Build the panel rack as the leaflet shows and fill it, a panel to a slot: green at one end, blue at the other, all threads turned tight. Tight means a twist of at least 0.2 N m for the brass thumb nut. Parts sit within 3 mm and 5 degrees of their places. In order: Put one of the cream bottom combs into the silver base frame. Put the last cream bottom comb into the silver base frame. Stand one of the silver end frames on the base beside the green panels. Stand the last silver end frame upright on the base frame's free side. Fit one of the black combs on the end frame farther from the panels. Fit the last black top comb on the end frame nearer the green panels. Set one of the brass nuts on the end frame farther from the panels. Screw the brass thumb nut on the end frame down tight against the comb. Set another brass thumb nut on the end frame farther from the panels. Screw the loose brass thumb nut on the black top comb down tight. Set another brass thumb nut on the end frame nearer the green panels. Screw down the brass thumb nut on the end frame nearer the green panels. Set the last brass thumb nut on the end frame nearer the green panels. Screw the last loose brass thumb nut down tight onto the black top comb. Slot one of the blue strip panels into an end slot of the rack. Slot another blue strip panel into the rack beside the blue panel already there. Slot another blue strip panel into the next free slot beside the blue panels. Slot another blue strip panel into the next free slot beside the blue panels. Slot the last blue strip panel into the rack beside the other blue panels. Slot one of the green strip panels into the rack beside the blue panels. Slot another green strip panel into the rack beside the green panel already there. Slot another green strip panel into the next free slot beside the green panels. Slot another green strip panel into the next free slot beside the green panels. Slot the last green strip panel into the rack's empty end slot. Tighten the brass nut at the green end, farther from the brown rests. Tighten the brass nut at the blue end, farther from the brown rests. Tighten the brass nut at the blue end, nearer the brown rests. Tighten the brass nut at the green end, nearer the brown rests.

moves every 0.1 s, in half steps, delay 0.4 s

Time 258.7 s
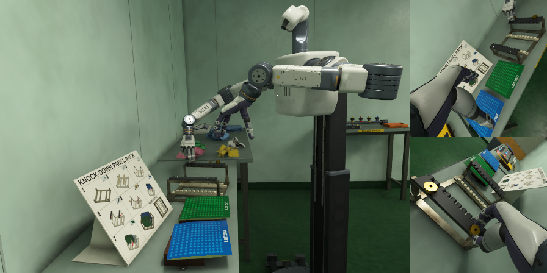C509 R478591644499600500500500400015t512532623i523565625m507560624r490543556l478542551e534508711 L525536501500600500581500441096t515512623i521394624m504394625r487393622l472396602e620496458

Rt502505498i499497499m500498499
Rt500499500i500502500m500501500
Rt500497500i500504500m501504500
Rt501494500i500507500m500508500r500499501l500500501
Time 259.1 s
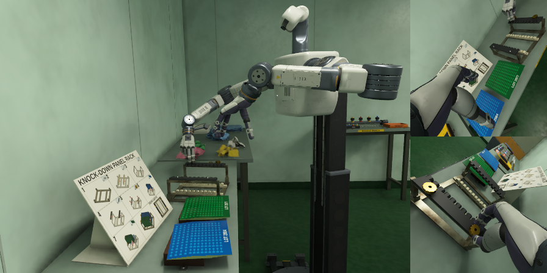C509 R478591644500600500499500400015t512532623i524564625m507559624r490543556l478542551e534508711 L524536500500600500581500441096t515512623i521394624m504394625r487393622l472396602e620496458

Rt503487500i500512500m500515500r500498504l500498504
Rt504488500i500506500r500499503l500499503
Rt502494501m500507501r500498506l501498505
Rt501500501m500501501r500500504l501500503
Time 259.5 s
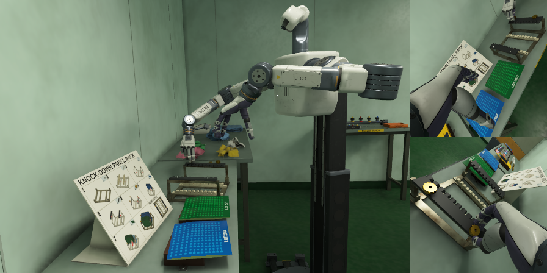C509 R478591644500600500499500400020t511529624i524567625m507562625r490543556l478542551e534508711 L525536500500600500581500441096t515512623i521394624m504394625r487393622l472396602e620496458

Rr500500504l500500503
Rr500500502l500500502
Rr500500502
R500494500
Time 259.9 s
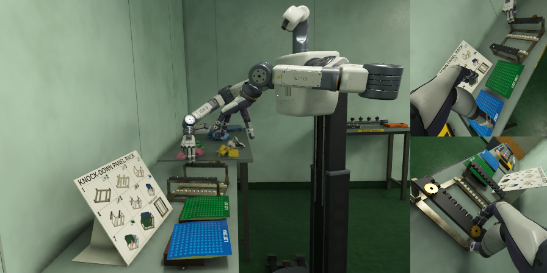C509 R478591644500600500499500400044t515516624i524576625m507576625r490541560l478540555e534508711 L525536500500600500581500441096t515512623i521394624m504394625r487393622l472396602e620496458

R500474500r500500501l501500501
R500452500r500499501
R500432500
R502428501l500499501
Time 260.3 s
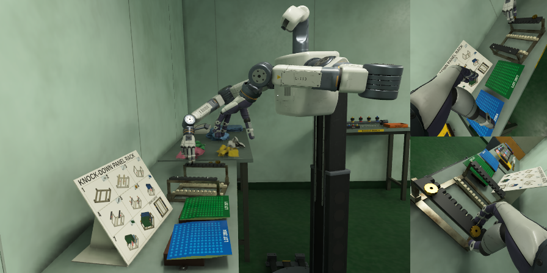C509 R478591644500600500499500400042t515518625i524575625m507576626r490541564l478540558e534508711 L525536500500600500581500441096t515512623i521394624m504394625r487393622l472396602e620496458

R500434500
R500452500
R500474500
hold
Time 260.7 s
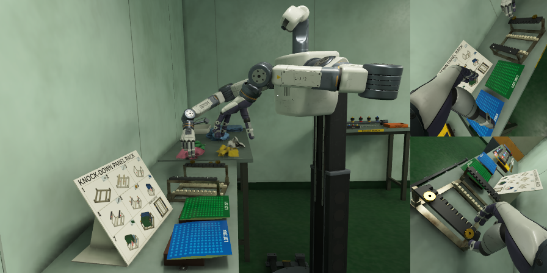C509 R478581644500600500499500400042t515518625i524575625m507576626r490540566l479540559e535504713 L525536500500600500581500441096t515512623i521394624m504394625r487393622l472396602e620496458

hold
hold
hold
hold
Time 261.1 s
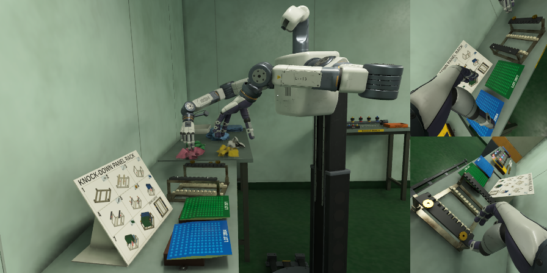C509 R479573644500600500499500400042t515518625i524575625m507576626r490540566l478539560e537501715 L525536500500600500581500441096t515512623i521394624m504394625r487393622l472396602e620496458

R500502500
hold
R500502500
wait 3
B501504494
B504512480
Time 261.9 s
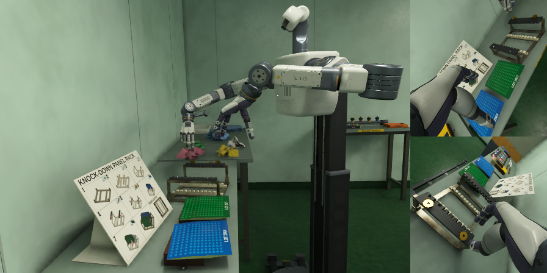C509 R479573644500600500499500400042t515518625i524575625m507576626r490540566l478539560e537501715 L525536500500600500581500441096t515512623i521394624m504394625r487393622l472396602e620496458

B508522463
B511531449
B511537440
B510540436
B508539438
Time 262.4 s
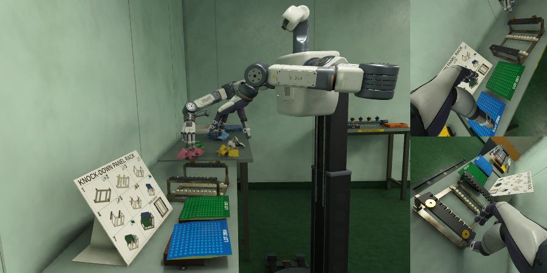C509 R480573647500600500495500400042t515518625i524575625m507576626r490540566l478539560e540501715 L521535502500600500579500438096t515512623i521394624m504394625r487393622l472396602e616496456

B505535444
B503527456
B501517473
B500506490
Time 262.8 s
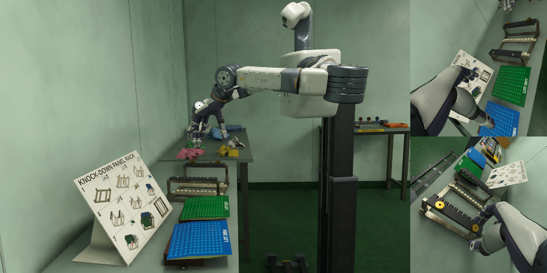C509 R489573654500600500477500403042t515518625i524575625m507576626r490540566l478539560e559501712 L502536504500600501566500425096t515512623i521394624m504394625r487393622l472396602e589497443

hold
hold
hold
hold
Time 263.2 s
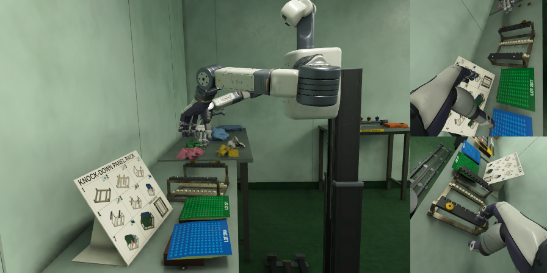C509 R498573658500600500466500406042t515518625i524575625m507576626r490540566l478539560e576501706 L493536507500600501557500418096t515512623i521394624m504394625r487393622l472396602e569496436

hold
hold
R499502504500502500500
R503504514498504499500
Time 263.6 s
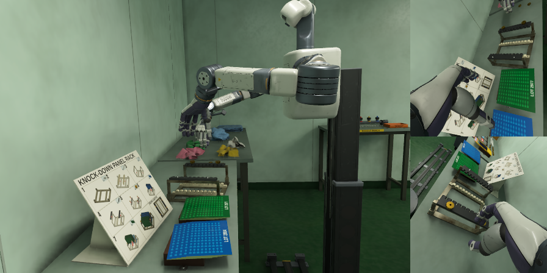C509 R498573659500600500466500406042t515518625i524575625m507576626r490540566l478539560e577501706 L494536508500600500557500418096t515512623i521394624m504394625r487393622l472396602e569496436

R505508528497508498500
R506512541494512498500e521516505
R510516553494516498500e532520507
R515518566494520498500e540520508
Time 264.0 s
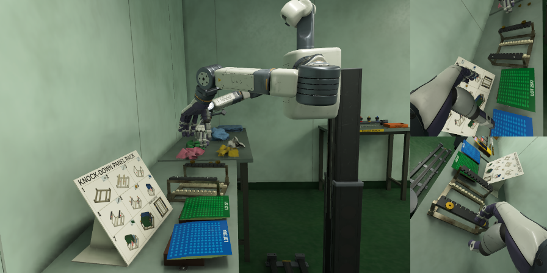C509 R498573659500600500465500406042t515518625i524575625m507576626r490540566l478539560e577501706 L494536508500600501557500418096t515512623i521394624m504394625r487393622l472396602e569496436

R519520583495524497500e545514509
R527520596495526497500e549510509
R532516606497528498500e551504511
R538512615498528499500e554498510
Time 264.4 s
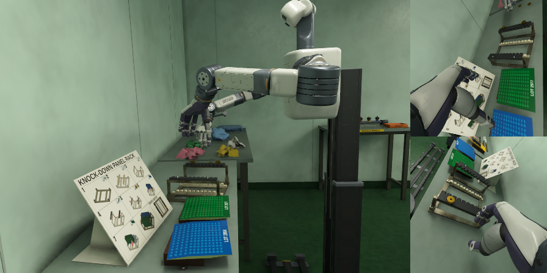C509 R499576667501600496457497410042t515518625i524575625m507576626r490540566l478539560e581503707 L494536508500600501557500418096t515512623i521394624m504394625r487393622l472396602e569497436

R543508619501528498500e552494509
R547502619503528499500e548492508
R548494615503526499500e543484508
R547488612506524499500e536480508
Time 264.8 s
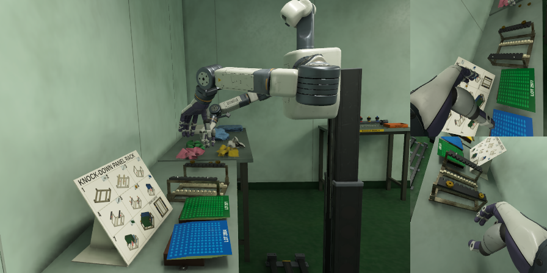C509 R505579687502600493441495420042t515518625i524575625m507576626r490540566l478539560e590505709 L494536508500600501557500418096t515512623i521394624m504394625r487393622l472396602e569497436

R544484603507520500500e533478505
R540480590507516500500e529478503
R533480573507514500500e522480503
R525482559507512500500e514482505
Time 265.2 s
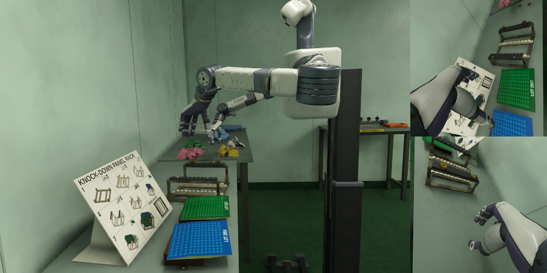C509 R514579711501600493427496432042t515518625i524575625m507576626r490540566l478539560e600503711 L494536508500600501557501418096t515512623i521394624m504394625r487393622l472396602e569496436

R517484543504508501500e508486503
R511488527e507492500
R505496511502502501500
R502500504
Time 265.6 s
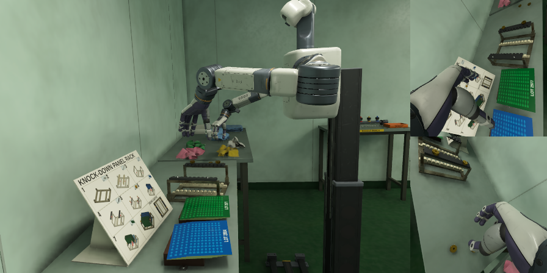C509 R521575728500600498419499441042t515518625i524575625m507576626r490540566l478539560e606499712 L494536508500600500557500418096t515512623i521394624m504394625r487393622l472396602e569496436

hold
hold
R498530499
R498564499
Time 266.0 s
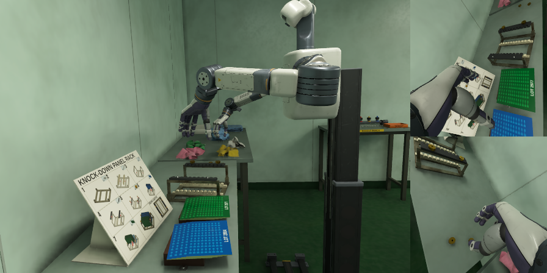C509 R523574733500600500418500443042t515518625i524575625m507576626r490540566l478539560e607497712 L494536508500600500557500418096t515512623i521394624m504394625r487393622l472396602e569497436

R498600499
R498616503
R499622502
R500610500501500498500
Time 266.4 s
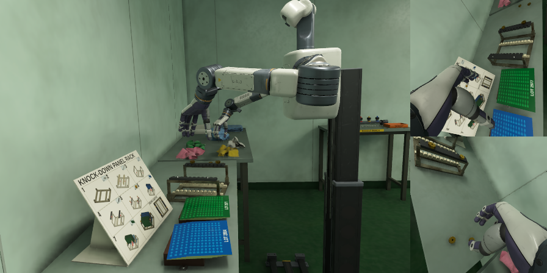C509 R523577733500600500418500443042t515518625i524575625m507576626r490540566l478539560e607498712 L494536508500600501557500418096t515512623i521394624m504394625r487393622l472396602e569497436

R501592498
R499570497
R498538499
R500514500
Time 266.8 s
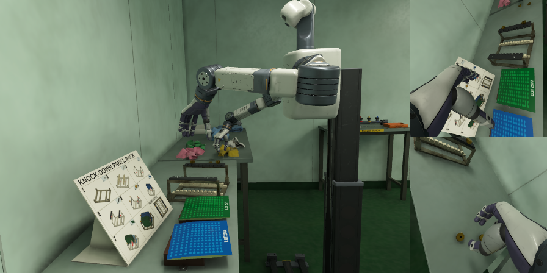C509 R523600733500600499418500443042t515518625i524575625m507576626r490540566l478539560e601515708 L494536508500600500557500418096t515512623i521394624m504394625r487393622l472396602e569497436

hold
hold
hold
hold
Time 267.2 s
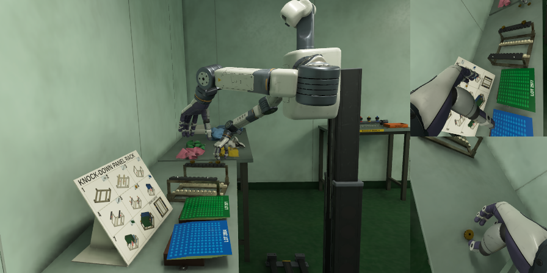C509 R523611733500600500418500443042t515518625i524575625m507576626r490540566l478539560e594526703 L494536508500600500557500418096t515512623i521394624m504394625r487393622l472396602e569497436

hold
R499500502
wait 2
R500500500
hold
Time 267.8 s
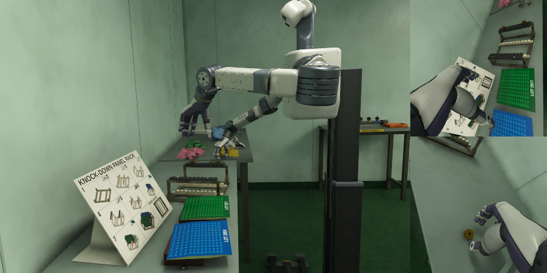C509 R523611733500600500418500443042t515518625i524575625m507576626r490540566l478539560e594526703 L494536508500600500557500418096t515512623i521394624m504394625r487393622l472396602e569497436

hold
R500518500
R502536501
R501544498
R500538500
R500524500
hold
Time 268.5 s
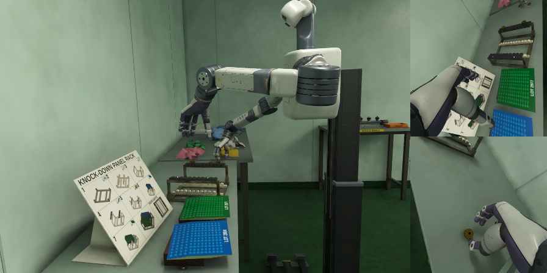C509 R523612733500600500418500443042t515518625i524575625m507576626r490540566l478539560e593526702 L494536508500600500557500418096t515512623i521394624m504394625r487393622l472396602e569497436

hold
hold
Rt500506500i500496501m500494500
hold
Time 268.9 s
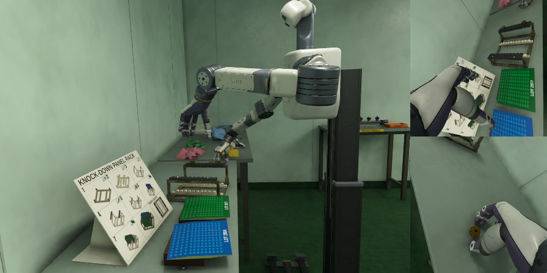C509 R523620733500600500418500443042t515518625i524575625m507576626r490540566l478539560e587531698 L493536508500600500557500418096t515512623i521394624m504394625r487393622l472396602e569497436

Rt500505500i500495500m500494500
Rt500505500i500494500m500494500
Rt500505500i500494500m500494500
Rt500505500i500494500m500494500
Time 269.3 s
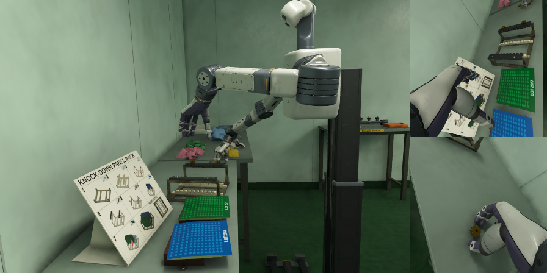C509 R523620733500600500418500443040t515520625i524574625m507574626r490540566l478539560e587531698 L494536508500600500557500418096t515512623i521394624m504394625r487393622l472396602e569497436

Rt500505500i500494500m500494500
Rt500500499i500494500m500499500
Rt500506498i499498499m500497498
Rt501514496i498496498m499494497r500500498l501501498
